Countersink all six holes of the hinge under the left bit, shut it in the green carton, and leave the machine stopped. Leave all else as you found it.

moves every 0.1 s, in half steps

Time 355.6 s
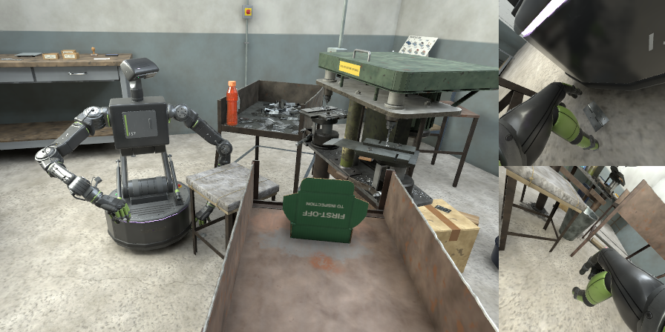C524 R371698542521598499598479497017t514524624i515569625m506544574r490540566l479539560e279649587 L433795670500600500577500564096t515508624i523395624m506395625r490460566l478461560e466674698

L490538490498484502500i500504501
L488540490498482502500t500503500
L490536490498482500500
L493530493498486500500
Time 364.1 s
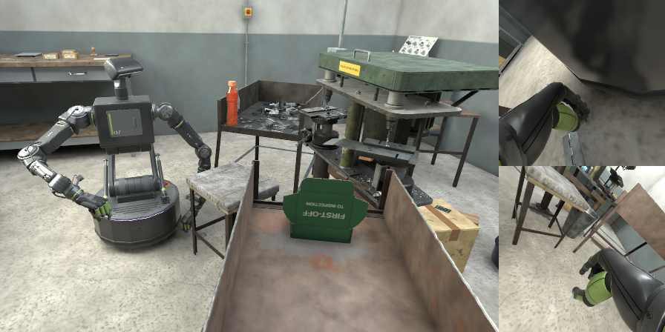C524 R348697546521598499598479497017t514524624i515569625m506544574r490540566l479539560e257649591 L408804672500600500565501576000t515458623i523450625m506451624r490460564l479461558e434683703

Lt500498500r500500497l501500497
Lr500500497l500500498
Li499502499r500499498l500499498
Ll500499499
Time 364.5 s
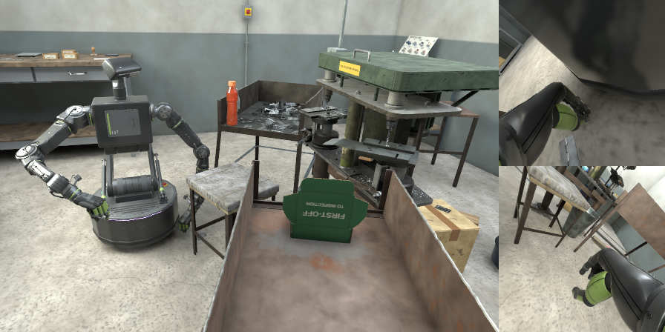C524 R347698546521598499598479497017t514524624i515569625m506544574r490540566l479539560e255649591 L406804672499600500565501576000t515459624i524450625m506450625r490460561l479461555e433683703

Ll500499500
hold
hold
L506498501500494500500t500500499i500499500m500498500r500500501
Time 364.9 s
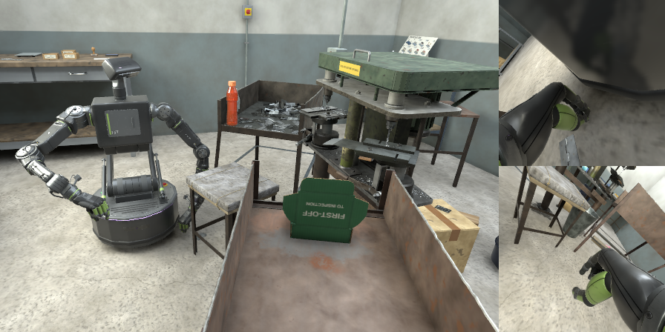C524 R346698546521598499598479497017t514524624i515569625m506544574r490540566l479539560e255649591 L406804672499600500564501577000t515459624i524450625m506450625r490459560l479460555e433683703

L514496500500486500500t500513501i503485502m501484502r500500502l500500502
L522492502500478500500t500528501i501473502m501471502r500502503l500500503
L528492503500472500500t500531500i500469500m500471500r500502503
L534492504500466500500m499479498r500501503
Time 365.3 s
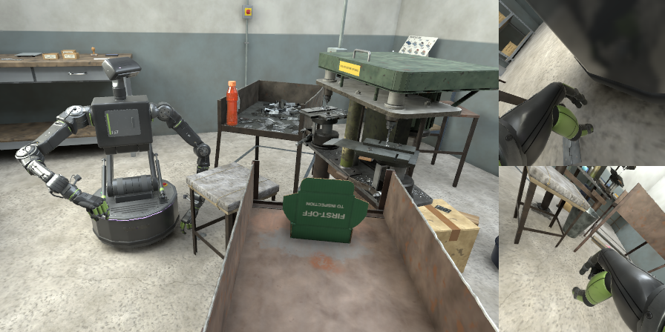C524 R346698546521598499598479497017t514524624i515569625m506544574r490540566l479539560e255649591 L412803672499600500549501587050t515486625i525422627m507421626r490461564l478460557e433682708

L534490504500464498500t500510499i499489498l500500501
L536490504500464498500
L536490502498464500500r500499501l500501501
L536490502498464500500l501501502
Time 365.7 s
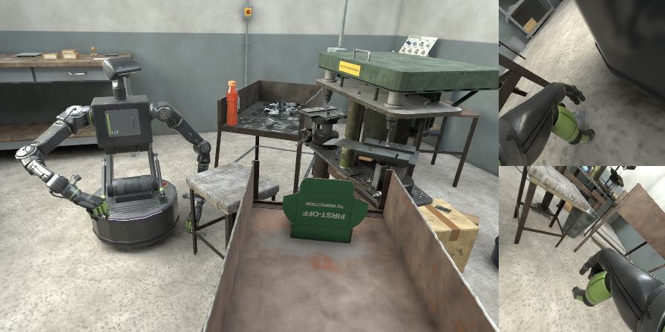C524 R346698546521598499598479497017t514524624i515569625m506544574r490540566l479539560e255649591 L419801673499600499524501597062t515492624i524415625m506415625r490460565l478460559e432681716

L534492502500464498500
L533496498500464498500
L527500495498464500500
L519502493498462500500
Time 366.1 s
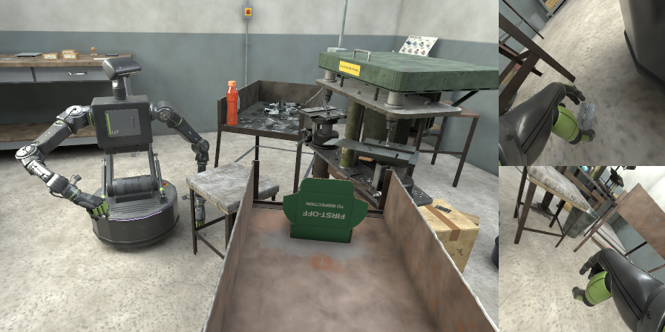C524 R346698546521598499598479497017t514524624i515569625m506544574r490540566l479539560e255649591 L426800673499600499497501600062t515492624i524415625m506415625r490460566l479461560e429681722

L513504494500462498500
L510504492500464498500
L510504492500464498500
L510506492500464498500
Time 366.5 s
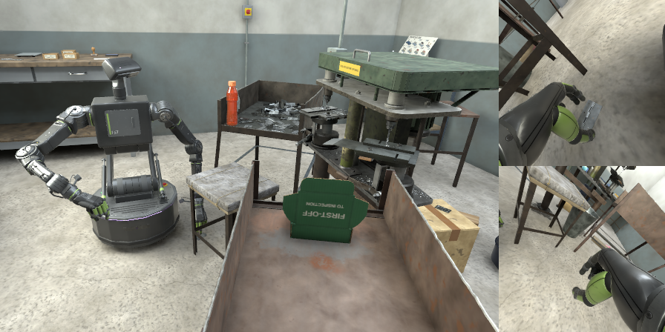C524 R346698546521598499598479497017t514524624i515569625m506544574r490540566l479539560e255649591 L428801671500600499469500595062t515492624i524415625m506415625r490460566l479461560e417686728

L510508490500464498500
L510508488500462498500
L512508490500462498500
L512506492500464498500
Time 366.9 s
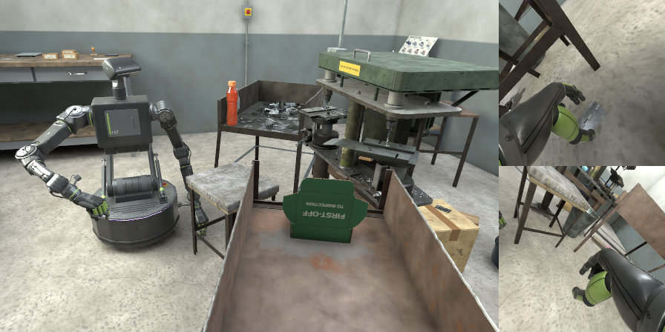C524 R346698546521598499598479497017t514524624i515569625m506544574r490540566l479539560e255649591 L430803669500600499445500583062t515492624i524415625m506415625r490460566l479461560e397693727

L512506492500464498500
L509508493500466498500
L507508493500470498500
L507504495500478498500
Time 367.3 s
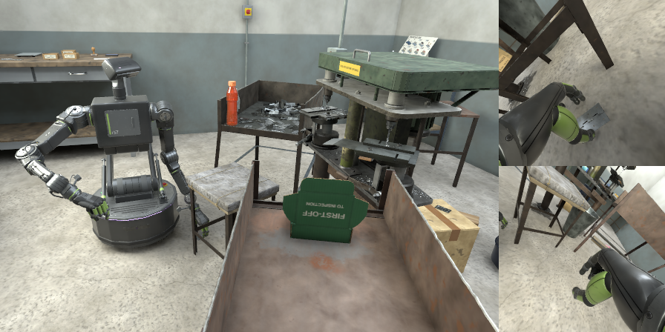C524 R346698546521598499598479497017t514524624i515569625m506544574r490540566l479539560e255649591 L430805668500600499427501568062t515492624i524415625m506415625r490460566l479461560e380698717

L505502497500486498500
L502500498500492500500
hold
hold
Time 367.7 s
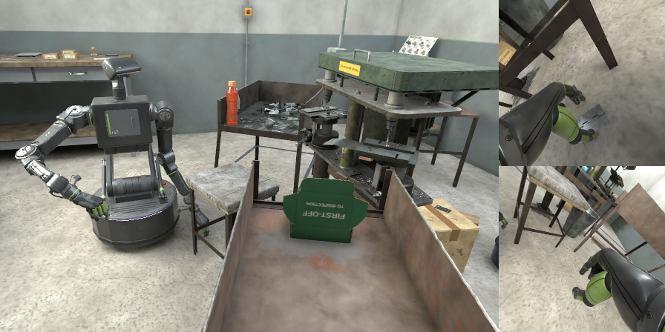C524 R346698546521598499598479497017t514524624i515569625m506544574r490540566l479539560e255648591 L431805668500600499424500564062t515492624i524415625m506415625r490460566l479461560e377698713

hold
hold
L495506505500498500500
L492514511500496500500
L494516511
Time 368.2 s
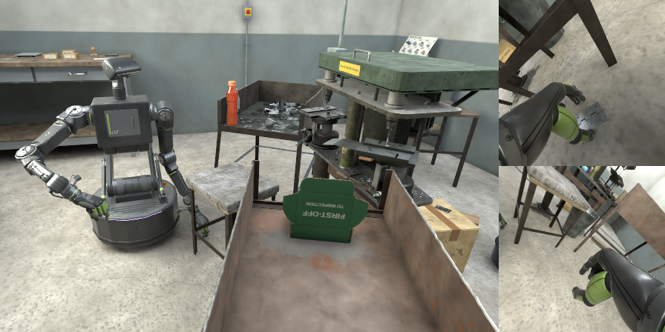C524 R346698546521598499598479497017t514524624i515569625m506544574r490540566l479539560e255649591 L430807669500600499422501563062t515492624i524415625m506415625r490460566l479461560e378698713

L495514507
L497514504
L500512502
L502506500
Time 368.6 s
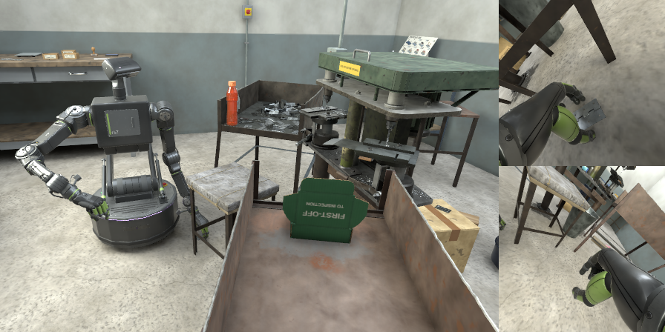C524 R346698546521598499598479497017t514524624i515569625m506544574r490540566l479539560e255648591 L430810670500600499422501563064t515493624i524415625m506415625r490460566l479461560e383698714

L498504502
hold
Lt499498500
hold
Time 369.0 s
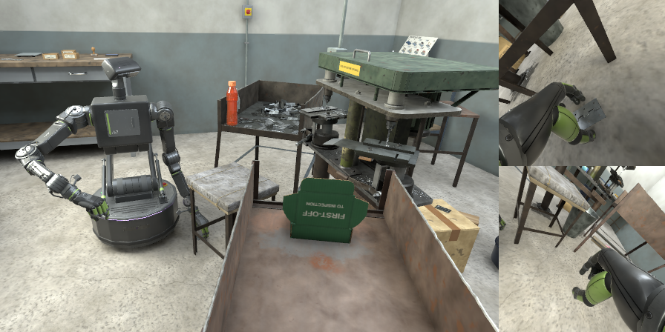C524 R346698546521598499598479497017t514524624i515569625m506544574r490540566l479539560e255649591 L430810670499600500422500563063t516493624i524415625m506415625r490460566l479461560e383698714

hold
L498502498502500500500t499498500
L500502500504500503500
L498502500504500503500t499492500i499503500m500503500l500500499
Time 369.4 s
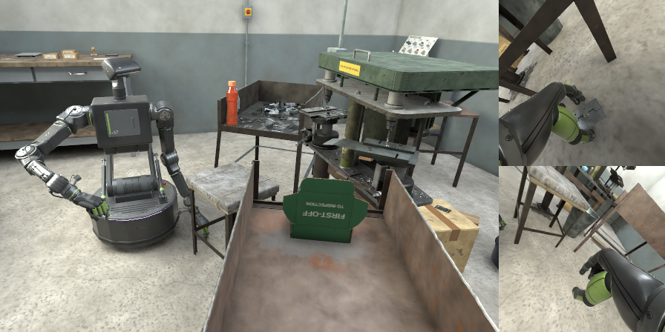C524 R346698546521598499598479497017t514524624i515569625m506544574r490540566l479539560e255649591 L430810670498600501422498563061t515491624i524415625m506415625r490460566l479461560e382699712

Lt500486500i499507500m500506500r500500497l500500497
Lt501481498i499510499m500509499
Lt500503500i500502500m500500501r500500501l500500501
Lm500497501l500500502
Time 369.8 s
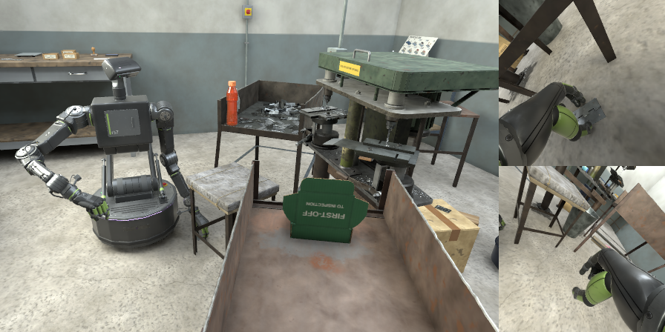C524 R346698546521598499598479497017t514524624i515569625m506544574r490540566l479539560e255649591 L430810670498600502422498563045t515481624i523420625m506421625r491460565l479461558e381699711

Li500497501
Lt500502501i500501501m500500501
Lt500498500
Lt500496500i500501500m500501500
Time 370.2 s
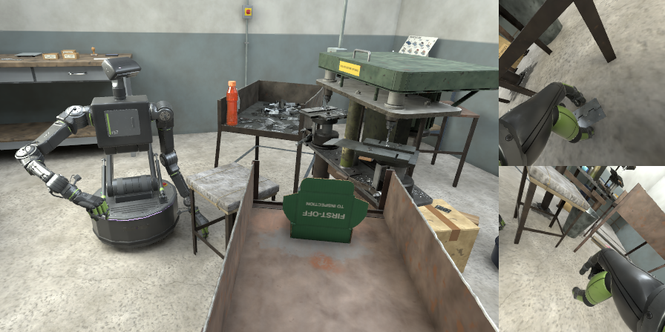C524 R346698546521598499598479497017t514524624i515569625m506544574r490540566l479539560e255649591 L430810670498600501422498563051t515486625i523421626m506420626r490460566l479461559e381699712

Lt500491499i500504499m500504499r500500499l500500499
Lt501486498i500507499m500507498r500500497l500500497
Lt501483497i499510499m500509498
Lt501487498i499510499m500507499r500500497l501500497
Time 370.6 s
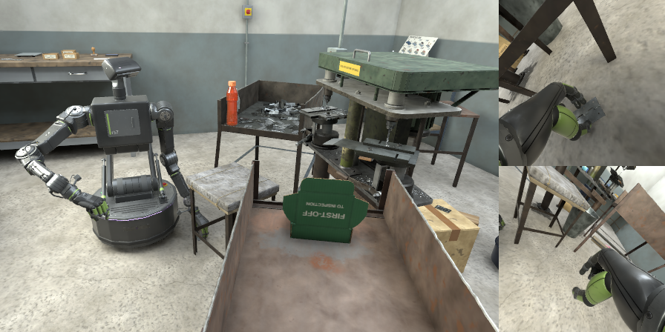C524 R346698546521598499598479497017t514524624i515569625m506544574r490540566l479539560e255649591 L430810670498600502422498563034t516474623i523425625m506426624r491460563l479460557e381699711

Lt499509501i500500501m500498501r500500502l500500502
Lt499506502i501498501
Lt500500501i501500500m500501500
Lt501491499i500503500m500504500r499499498l500500498
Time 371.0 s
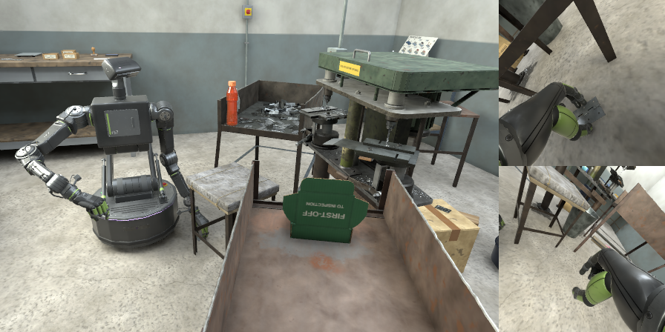C524 R346698546521598499598479497017t514524624i515569625m506544574r490540566l479539560e255649591 L430810670498600502422497563038t515479625i524427625m506425625r491460565l478460559e381699711

Lt500497499i500503500r500500501l500500501
Lt500496499i500501500m500501500r500500501
Lt500493498i500503499m500503499r500500499l501500500
Lt501486497i499506499m500505498r500500497l501500497
Lt501485497m500506498
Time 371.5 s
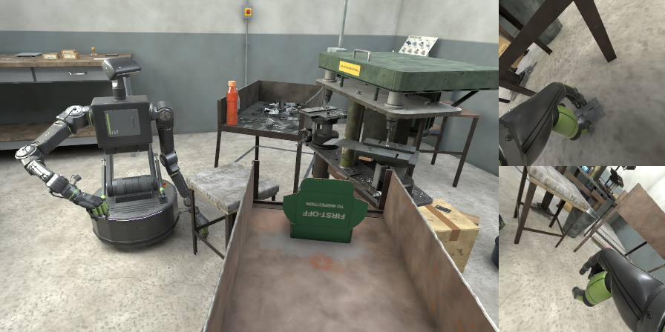C524 R346698546521598499598479497017t514524624i515569625m506544574r490540566l479539560e255649591 L430810670498600502422498563032t515474624i524429625m506427625r490460564l479461558e381699711

Lr500500497l501500498
Lr500500497l500500498
Ll500500498
Lt502486496r500500497l500500498
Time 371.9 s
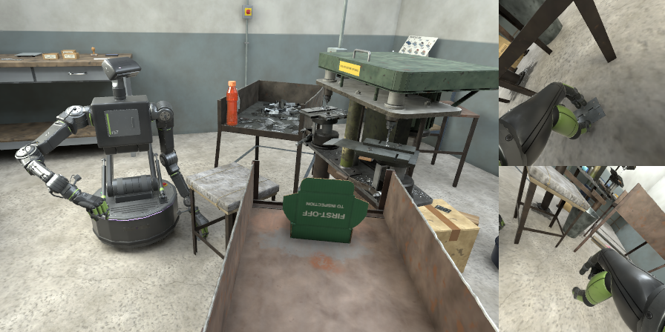C524 R346698546521598499598479497017t514524624i515569625m506544574r490540566l479539560e255649591 L430810670498600502422498563031t515474624i523429625m506426625r490460560l479460555e381699711

Ll500499498
hold
Lr500499498l500499498
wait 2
Lt501491498i500505499m500506499r499500501l500500501
L498502502t501501500i500499500m500501500r499499504l501501504
L496494501500500500500t500507500i500497500m500499500r500501505l501502507
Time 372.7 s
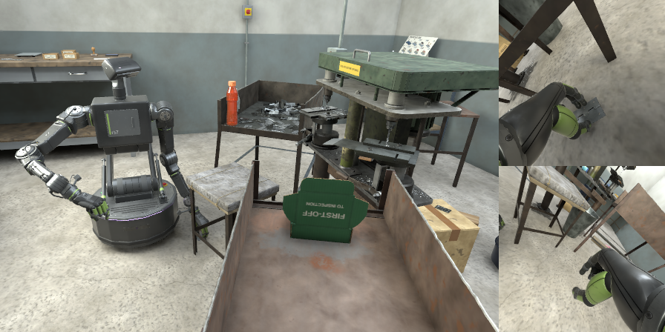C524 R346698546521598499598479497017t514524624i515569625m506544574r490540566l479539560e255649591 L430810670498600502422498563032t515474624i523428625m506426625r490459560l479460554e381699711

L496484501498500498500t500508500i500496500l500501505
L500478500r500500502l500501504
L500478500498500498500r500500502
L500486500r500500502
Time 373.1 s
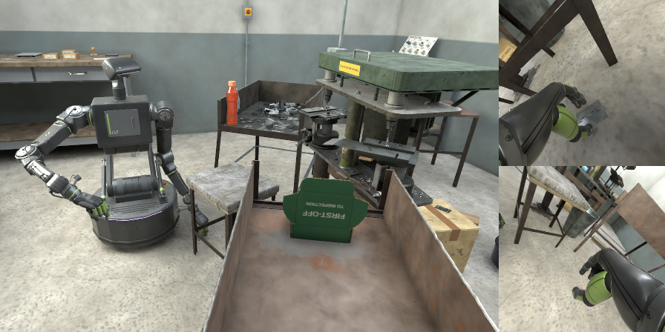C524 R346698546521598499598479497017t514524624i515569625m506544574r490540566l479539560e255649591 L429805670500600500422500563042t515481624i524425625m506425625r490460564l479461559e375698712

Lr500500502
Lr500500502
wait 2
Lt500503501i499496501m500504498
Lt500512502i497486502m499517488
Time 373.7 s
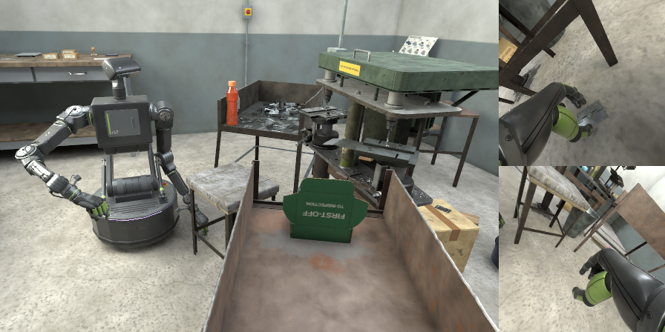C524 R346698546521598499598479497017t514524624i515569625m506544574r490540566l479539560e255649591 L429805670500600500422500563043t515482624i523424625m506426625r490460566l479461560e374698712

Lt500523501i495476501m499530468
Lt500526498i494476498m500525459
Li494484496m501513464
Lm501502484
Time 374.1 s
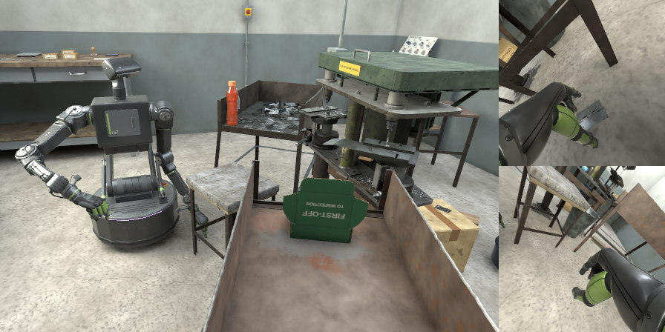C524 R346698546521598499598479497017t514524624i515569625m506544574r490540566l479539560e255649591 L429805670500600500422500563065t515506625i518399625m506456588r490460566l479461560e374698712

Lm500501494
Lm500500497
hold
Lt500488501i500508501
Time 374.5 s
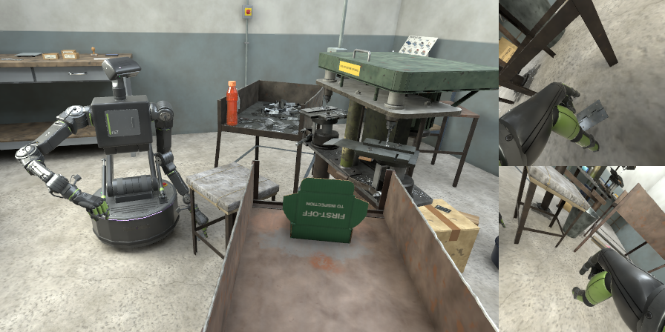C524 R346698546521598499598479497017t514524624i515569625m506544574r490540566l479539560e255649591 L429805670500600500422500563070t515511623i515396624m506456575r490460566l479461560e374698712

Lt500485501i500512501m500500499
Lt500486499i500512500
Lt500491494
Lt501490487i500508489
